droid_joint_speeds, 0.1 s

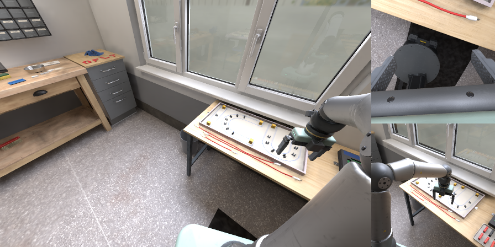R joints 20 8 -7 110 1 63 -27, 422 -188 207, 0 0 -100, 0 -100 0, 110. Torso joints 350. Base. Camera 14 170 658, 72 17 -67, 23 -97 0

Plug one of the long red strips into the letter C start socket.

[-0.26, 0.14, 0.21, 0.00, -0.02, -0.14, 0.05, 0.36, 0.001, 0.000, 0.000, 0.00]
